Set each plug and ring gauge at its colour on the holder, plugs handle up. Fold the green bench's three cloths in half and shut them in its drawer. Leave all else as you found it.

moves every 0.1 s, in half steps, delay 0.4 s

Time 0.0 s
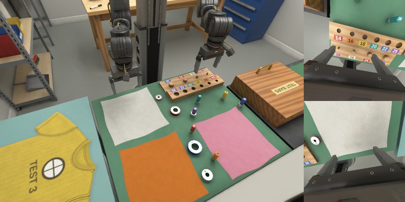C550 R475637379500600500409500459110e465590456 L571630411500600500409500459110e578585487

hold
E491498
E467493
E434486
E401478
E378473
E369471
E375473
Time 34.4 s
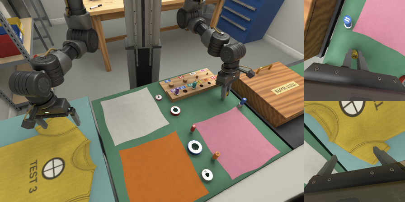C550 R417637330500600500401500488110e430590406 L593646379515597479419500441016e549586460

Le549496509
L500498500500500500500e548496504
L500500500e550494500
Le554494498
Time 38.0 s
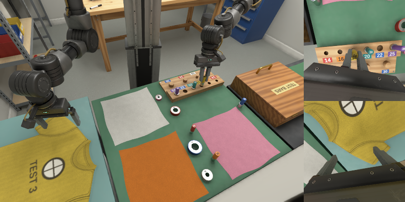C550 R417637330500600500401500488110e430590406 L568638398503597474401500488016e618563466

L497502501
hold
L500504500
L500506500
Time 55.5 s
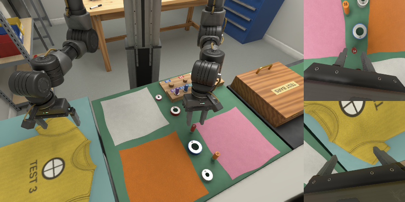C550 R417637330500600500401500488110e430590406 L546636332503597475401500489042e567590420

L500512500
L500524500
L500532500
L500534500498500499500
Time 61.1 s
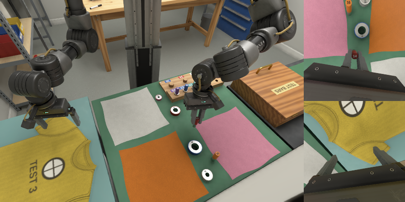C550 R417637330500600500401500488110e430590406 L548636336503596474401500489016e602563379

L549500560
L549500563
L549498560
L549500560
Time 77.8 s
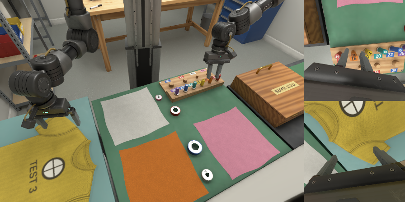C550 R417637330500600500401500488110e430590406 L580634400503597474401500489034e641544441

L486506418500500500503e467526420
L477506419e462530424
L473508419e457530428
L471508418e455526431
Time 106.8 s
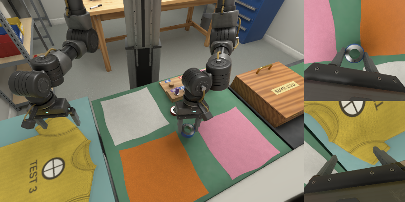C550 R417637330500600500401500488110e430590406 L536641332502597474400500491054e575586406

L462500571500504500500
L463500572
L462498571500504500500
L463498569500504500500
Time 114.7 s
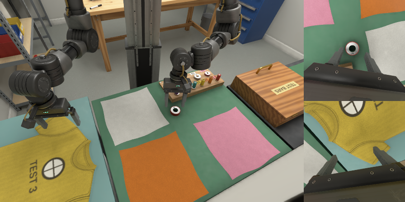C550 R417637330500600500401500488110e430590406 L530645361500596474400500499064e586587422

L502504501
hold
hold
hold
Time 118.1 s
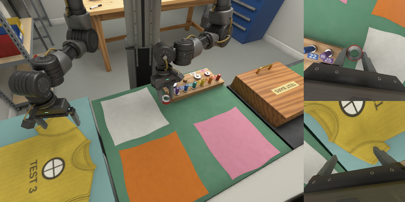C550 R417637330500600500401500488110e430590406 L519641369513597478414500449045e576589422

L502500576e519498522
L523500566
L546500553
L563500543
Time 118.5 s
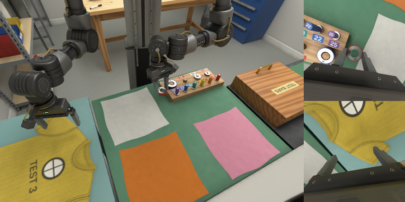C550 R417637330500600500401500488110e430590406 L515641386514596478416500446045e578589425

L570500535
L571500531
L571500531
L571500531
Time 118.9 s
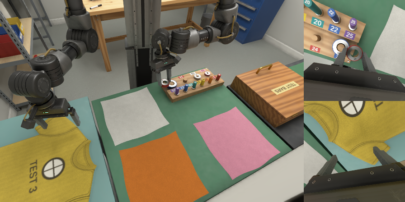C550 R417637330500600500401500488110e430590406 L523641398514596478416500446045e588587429

L567500529
L555506525
L543512519
L530512513
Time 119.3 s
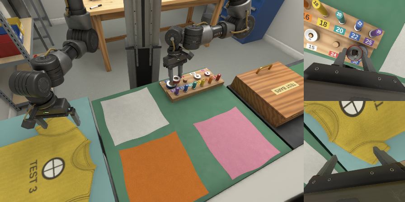C550 R417637330500600500401500488110e430590406 L536641404514596478416500446045e600582430

L519510508
L508508506
L503504502
hold
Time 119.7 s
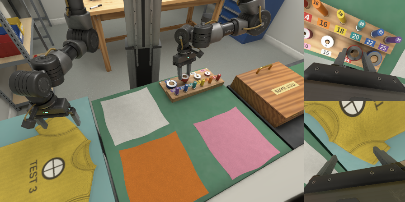C550 R417637330500600500401500488110e430590406 L547643409514596478416500446045e611576426

hold
hold
L499500502
L499502502
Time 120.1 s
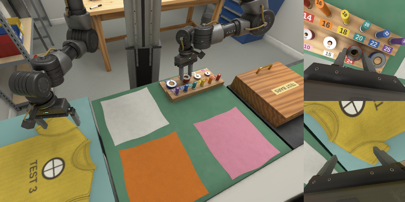C550 R417637330500600500401500488110e430590406 L549644410514597478416500446045e613574423

L500504500
L500504500
L500504500
L500506500
L500508500
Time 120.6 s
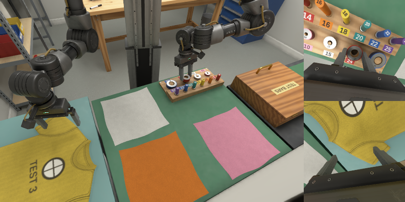C550 R417637330500600500401500488110e430590406 L549645410514597478416500446045e612574422

L500510500
L500510500
L499510502
L500508500
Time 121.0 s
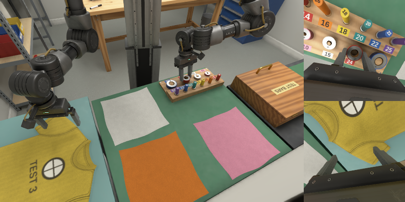C550 R417637330500600500401500488110e430590406 L549646410514596478416500446045e612574420

Le501496484
hold
hold
hold
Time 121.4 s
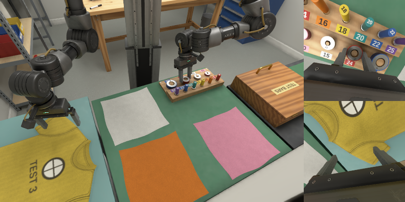C550 R417637330500600500401500488110e430590406 L549649410514596478416500446045e611574415

L502500501500498500512
hold
L500500500500500500500
hold
hold
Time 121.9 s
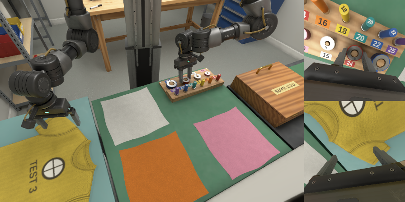C550 R417637330500600500401500488110e430590406 L549649410514597478416500446045e611574414

hold
hold
hold
L499486502
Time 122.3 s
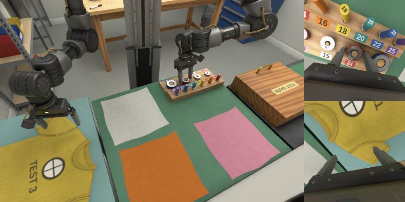C550 R417637330500600500401500488110e430590406 L549649410514597478416500446057e611574414

L499470502
L500454500
L498444492500502500497
L497446472502512501500
L496452449503522502500
L493462435505528503496
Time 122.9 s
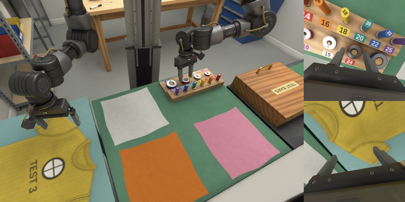C550 R417637330500600500401500488110e430590406 L549645410514597479416500446057e613574419

L490472433504530505495
L484482434503532502500
L481490436503536502500
L474496439504538501500
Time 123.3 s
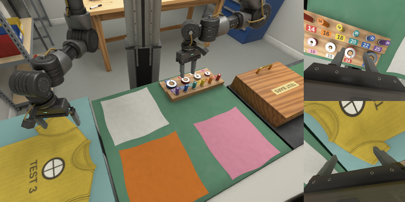C550 R417637330500600500401500488110e430590406 L549634401510598481410501457050e614574441

L470500441503538499500
L470502441503536499500
L470502441503536499497
L470502444506536499500
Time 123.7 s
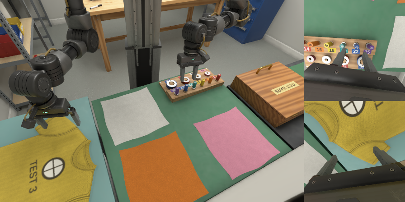C550 R417637330500600500401500488110e430590406 L546631390504598483402500478049e604578450

L469502445506538499500
L468502447506538499500
L468504447504538501500
L467504449503536499500
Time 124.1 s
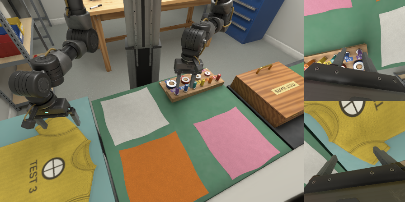C550 R417637330500600500401500488110e430590406 L540632378500599485400501505049e585586451

L464506454504536498500
L464510456503536495500
L463512458503536495500
L460512459504536498500
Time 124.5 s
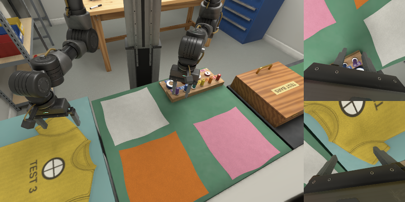C550 R417637330500600500401500488110e430590406 L532633366496599490406500535046e566590441

L459510460504538498500
L459510460502538497500
L462512460502536497497
L464512461504536498497
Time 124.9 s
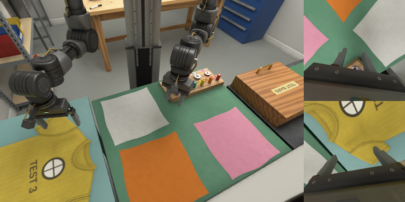C550 R417637330500600500401500488110e430590406 L524635356497600494419501559046e558591429

L464510461504534498497
L468508466502530497500
L473508472501526498500
L479506478501520498500
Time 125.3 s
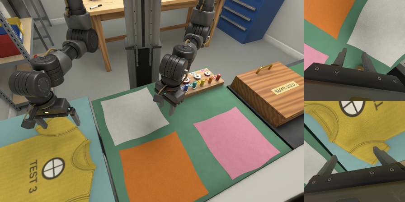C550 R417637330500600500401500488110e430590406 L517637349498600497435501576043e553590421

L484504484501514498500
L490500490500510500500
L495500497
hold
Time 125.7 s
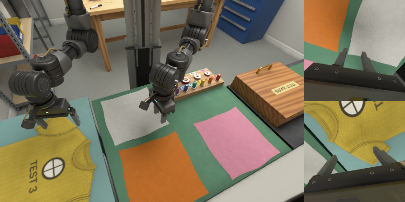C550 R417637330500600500401500488110e430590406 L510640341500600500454500589043e547587410

hold
hold
B495500500
B482500500
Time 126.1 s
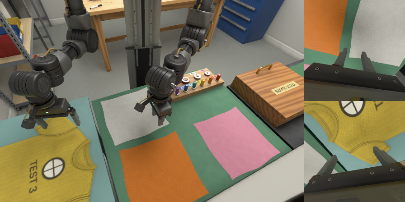C550 R417637330500600500401500488110e430590406 L509640340500600500459500591043e546587408

B466500501
B454500502
B449500503
B450500502
B459500502
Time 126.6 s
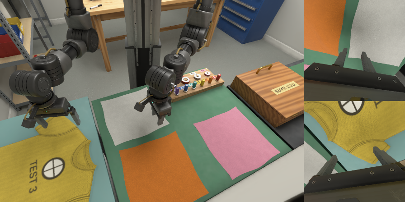C550 R417637332500600501401500489110e430590410 L508640342500600501459500591043e545587411

B473500501
hold
hold
hold
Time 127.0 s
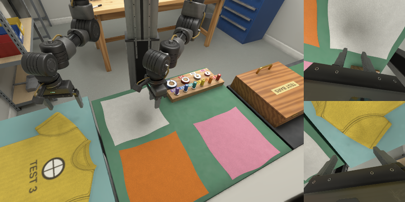C550 R414636355500600500401500488110e428590430 L506639364500600499459501591043e543587431

hold
L499498504
hold
hold
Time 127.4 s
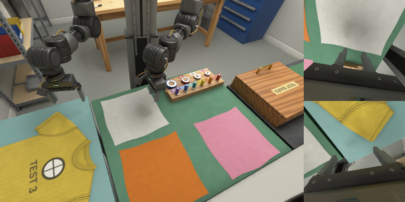C550 R414637360500600500401500488110e427590436 L506640370500600500458500591043e543587438

hold
R507502504500494500500
R512502515499486502494
R516502523498480503500
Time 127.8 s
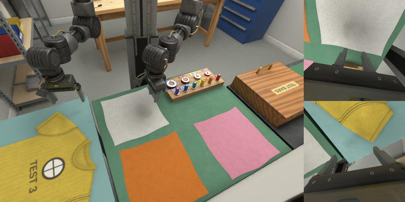C550 R414637360500600500401500488110e427590436 L505640370500600500458500591043e543587438

R519500525498476503489
R525504531498470503500
R531506533498466503494
R532506538498464503500
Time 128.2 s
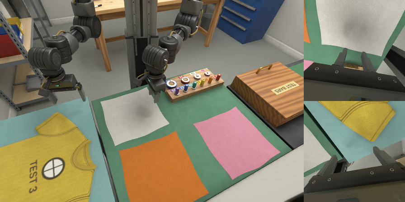C550 R415637361500600500401500484110e427591438 L505640370500600500459500591043e543587438

R534506540497462505495
R532506541497462505500
R532506538498462503494
R532506538498464503500
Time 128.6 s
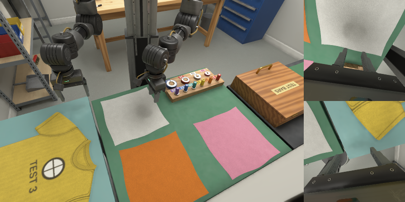C550 R420638368497600498407496464093e428591446 L505640370500600500459500591043e543587438

R533504537495464504494
R534506540498462503500
R533506537498462503495
R536506536498462503500
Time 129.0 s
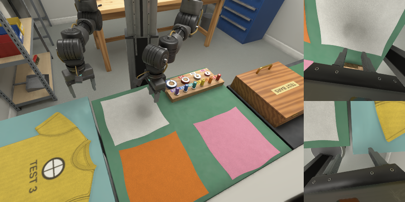C550 R426639376495600494421492439082e426590456 L505640370500600500459500591043e543587438

R537508535495462504495
R543510534496462502500
R549512535494462501494
R557514534493464500500
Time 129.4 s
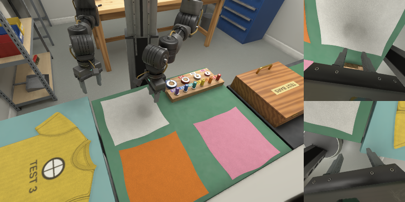C550 R433640384494599490441489420071e420589464 L505640370500600500459500591043e543587438

R560516533491462499495
R561516531492462497500
R564518531494462498494
R565518532494462498500
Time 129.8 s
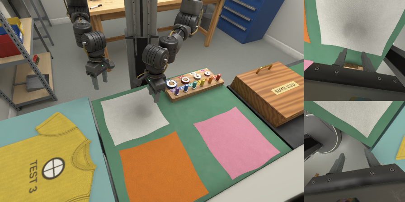C550 R444642393495599484468483407060e402586463 L505640370500600500459500591043e543587438

R564518534494462498495
R562518533494462498500
R562518533494464498494
R561518531493464500500
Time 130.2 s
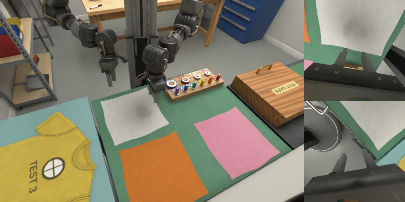C550 R455645399499598478492478403049e389583447 L505640370500600500458500591043e543587438

R564520531493464500497
R566524528496470499500
R570528525497478501497
R570534525498488499500
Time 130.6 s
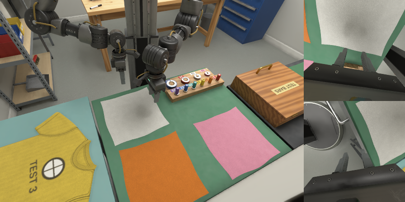C550 R469650407507596473521473406038e392578413 L505640370500600500458500591043e543587438

R568538521
R559536516
R549530514
R535522509
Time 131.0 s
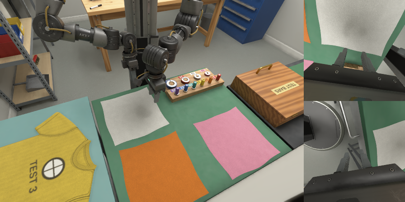C550 R483655413512595472539469413032e408579405 L505640370500600500459500591043e543587438

R524514507
R514506505
hold
R500500500
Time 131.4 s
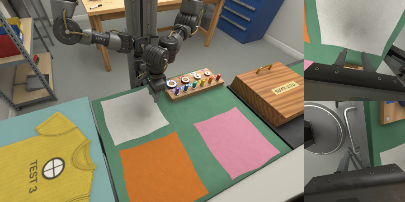C550 R493662416513595472539469414032e418582408 L505640370500600500459500591043e543587438

hold
R498502499
R499510497
R502518494
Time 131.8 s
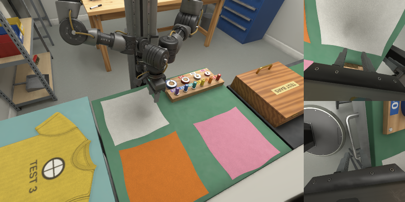C550 R497664417513595472539469413032e422583409 L505640370500600500459500591043e543587438

R504524493
R504528493
R503528492
R503526492
R503520495
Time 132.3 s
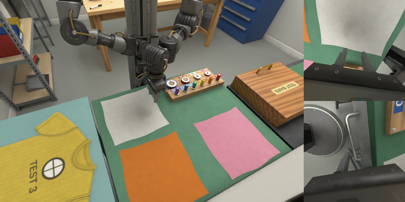C550 R497667416513595472539469413032e423583409 L505640370500600500459500591043e543587438

R502516497
hold
hold
hold
